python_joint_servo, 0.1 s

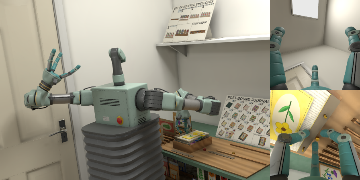R joints 70 30 -76 109 -148 122 137, 456 -117 100, 1 0 -100, 24 97 0, 31, tips 0 -23 147, 20 12 147, -20 12 146. L joints 83 142 82 106 -82 86 -95, -262 79 680, 53 -39 75, 43 -64 -64, 142, tips 0 82 147, 71 -41 147, -71 -41 147. Torso joints 403. Base. Camera -1237 -1199 756, 74 64 -17, 64 -76 -11
right.servo_j([1.228, 0.531, -1.332, 1.898, -2.580, 2.126, 2.392])
right.gripper.move(0.031)
right.move_thumb(0.000, -0.023, 0.147)
right.move_index(0.020, 0.012, 0.147)
right.move_middle(-0.020, 0.012, 0.146)
left.servo_j([1.443, 2.485, 1.440, 1.843, -1.429, 1.499, -1.654])
left.gripper.move(0.142)
left.move_thumb(0.000, 0.082, 0.147)
left.move_index(0.071, -0.041, 0.147)
left.move_middle(-0.071, -0.041, 0.147)
torso.move(0.403)
base.move(0.000, 0.000, 0.000)

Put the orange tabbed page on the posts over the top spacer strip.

right.servo_j([1.248, 0.530, -1.327, 1.904, -2.569, 2.142, 2.391])
right.move_middle(-0.020, 0.012, 0.147)
